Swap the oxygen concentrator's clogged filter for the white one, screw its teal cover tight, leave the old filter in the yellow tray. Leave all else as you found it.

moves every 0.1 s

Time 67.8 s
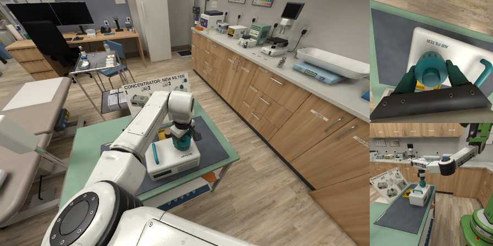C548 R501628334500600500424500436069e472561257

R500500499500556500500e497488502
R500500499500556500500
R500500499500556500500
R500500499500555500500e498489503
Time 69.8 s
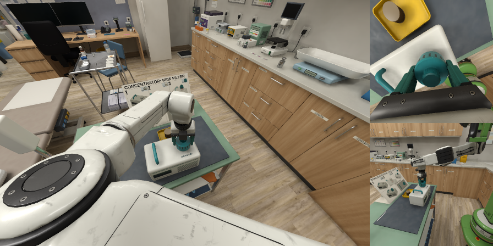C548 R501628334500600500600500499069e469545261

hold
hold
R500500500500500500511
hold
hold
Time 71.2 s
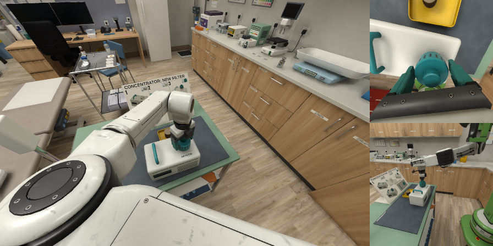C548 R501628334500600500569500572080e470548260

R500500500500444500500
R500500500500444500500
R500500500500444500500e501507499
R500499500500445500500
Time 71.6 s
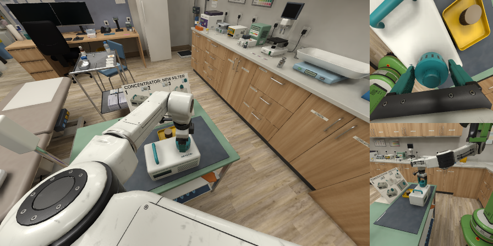C548 R500628334501600500495500600080e470551259

R501499500500445500500
R501500499499444500500e501507499
R500500500499444500500
R500500500500444500500
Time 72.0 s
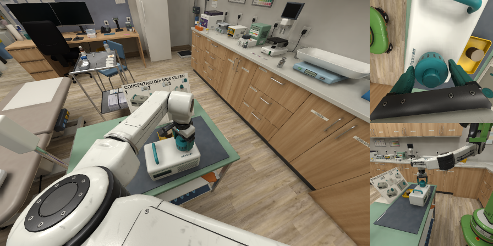C548 R501628334500600500424500565080e470554258

R500500500500444500500e502508499
R500500500500445501500
R501499500500445500500
R501499499500444500500e502511497
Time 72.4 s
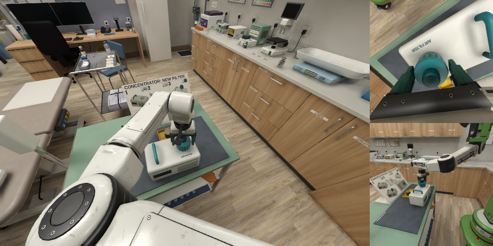C548 R501628334500600500401500489080e471558257

R500500499500444500500
R500500500500444500500e503511498
R500500500500444500500
R500499500500445500500e504512499
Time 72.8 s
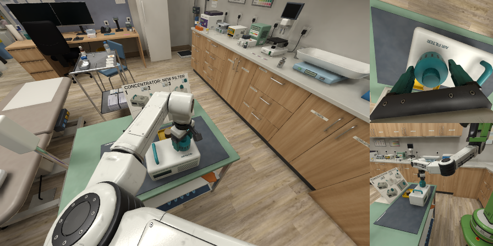C548 R501628334500600500440500420080e472563256

R500500500500457500500
R500500500500478500500
hold
hold
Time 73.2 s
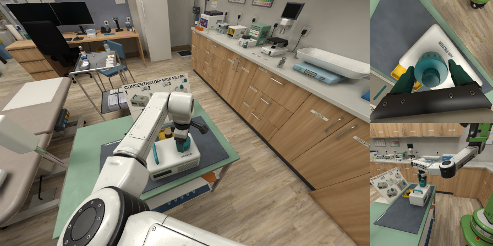C548 R501628334500600500476500403080e473566256

hold
R500499500500500500460
R500499500500500500460
R500499500500500500460
R501500500500500500460
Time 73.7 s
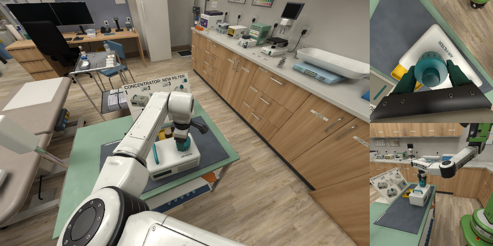C548 R500628334500600500476500403070e473566256

R501500499500500500460
R501500499500500500490
R500500499500512500490e498494501
R500500500500534500490
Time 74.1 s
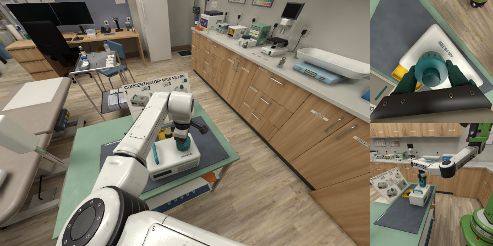C548 R501628334500600500470500405069e473565256

R500500499500550500500
R501500499500555500500e496486502
R500500499500556500500
R500500499500556500500
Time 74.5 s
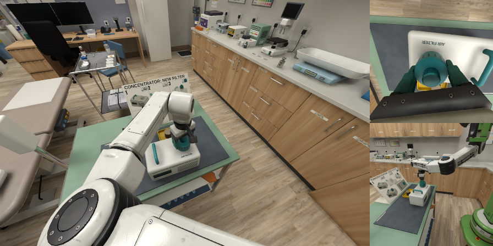C548 R501628334500600500418500443069e471560257

R500500499500556500500e497489501
R500500499500556500500
R500500499500556500500
R500500499500556500500e498490502
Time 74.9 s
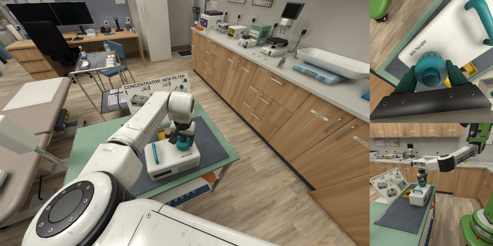C548 R501628334500600500405500531069e471556258

R499501499500556500500
R499501499500556500500e498490501
R499501499500555500500
R499501499500555500500
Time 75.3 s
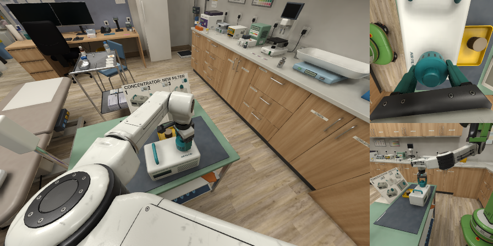C548 R501628334500600500457500590069e470552259

R499501499500556500500e499492502
R499501499500556500500
R499501500500556500500
R499501500500556500500e500494503
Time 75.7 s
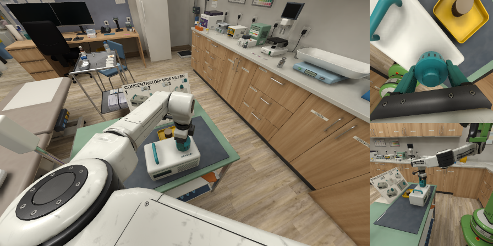C548 R501629334500600500537500593069e470549260

R499501500500556500500
R499501500500555500500e500493503
R499501500500555500500
R499501500500556500500
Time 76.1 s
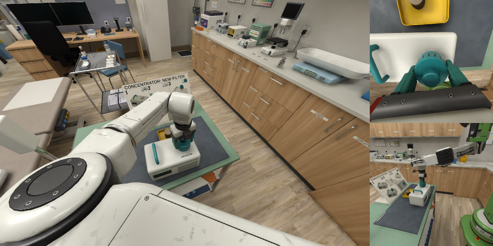C548 R501629334500600500593500537069e470547261

R499501500500544500500e500496502
R499501500500522500500
hold
hold
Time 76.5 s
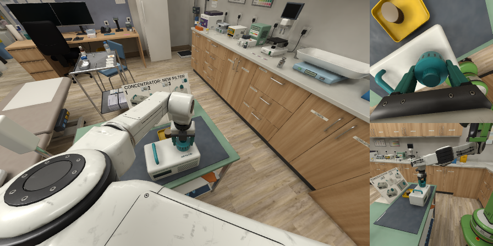C548 R501629334500600500600500498069e469546261

R500501501500500500511
hold
hold
hold
hold
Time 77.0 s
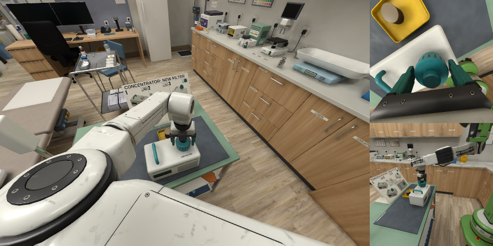C548 R501629334500600500600500498080e470546261

hold
R500499499500496500500
R500499499500477500500
R500500500500457500500e500503499
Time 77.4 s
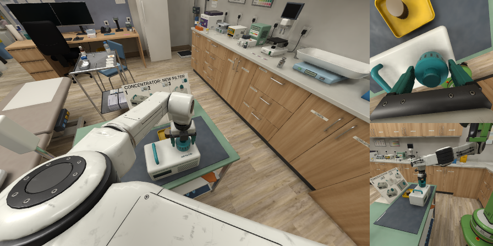C548 R501629334500600500598500520080e469546261

R500500500500447500500
R500499500500445500500
R500499500500444500500e500504498
R500500500500444500500
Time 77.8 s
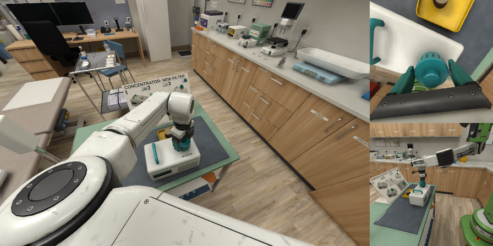C548 R501629334500600500554499584080e470548260

R500500500500445500500
R500500500500445500500e501506499
R500499500499445500500
R501500500499445500500
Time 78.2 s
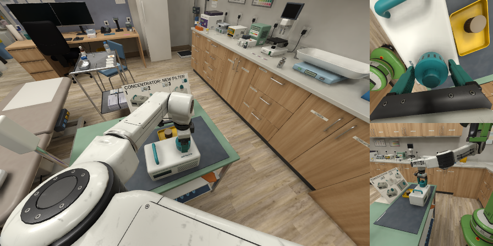C548 R501629334501600500476500597080e470551259

R500500500500444500500e501507499
R500499500500444501500
R500499499500445500500
R501500499500445500500e501508497
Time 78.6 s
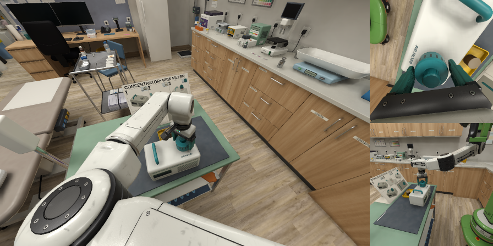C548 R501629334501600500413500549080e470555258

R500500500500445500500
R501500500500445500500
R500500500500444500500e502510498
R500499500500444500500
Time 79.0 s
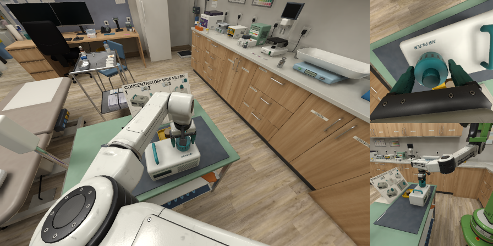C548 R501629334500600500404500471080e471559257

R500499500500445500500
R500499500500445500500e503510498
R500500500499445500500
R500500500500445500500e504512499
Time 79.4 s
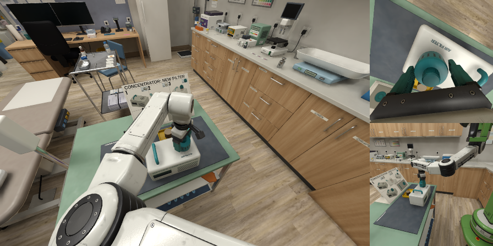C548 R500629334500600500455500411080e472564256

R501500499500445500500
R500499500500448500500e503510498
R500500500500467500500
hold
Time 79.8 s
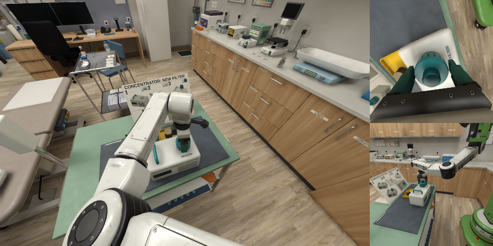C548 R500629334500600500512500401080e474568256

R501500499500498500500
hold
hold
R500499500500500500493
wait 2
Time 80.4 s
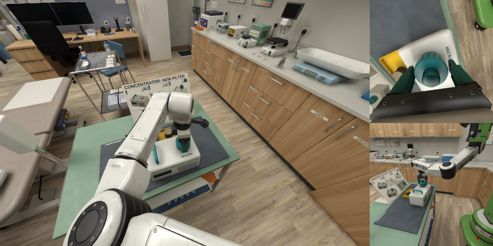C548 R501629334500600500513500401080e474568255

hold
R500500500
R500500500500500500493
hold
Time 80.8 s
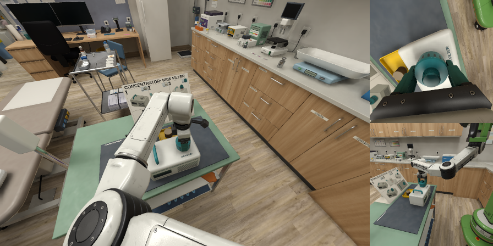C548 R501629334500600500513500401069e474568255

R500500500500500500493
hold
hold
R500500500500513500500
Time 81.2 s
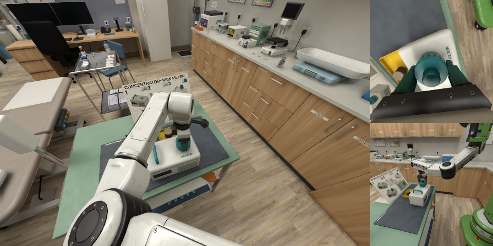C548 R501629334500600500513500401069e474568255

R500500500500536500500
R500500500500553500500e496487503
R500500500500559500500
R500500499500560500500e496485503
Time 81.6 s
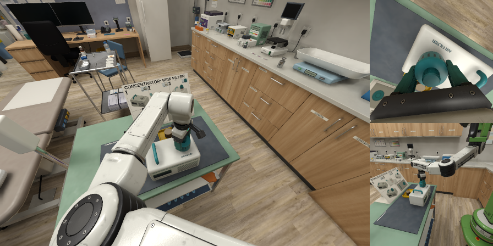C548 R501629334500600500440500420069e472564256

R500500499500560500500
R500500499500559500500e497488503
R500500499500559500500
R500500499500560500500e497487502
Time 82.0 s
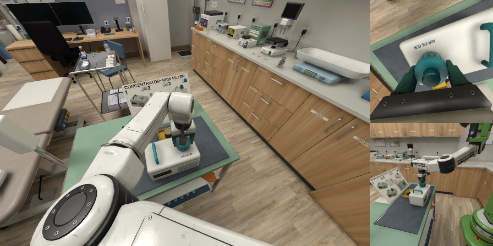C548 R501629334500600500400500494069e471559258

R500500499500560500500
R500500499500559500500
R500500499500559500500e498490502
R499500499500560500500
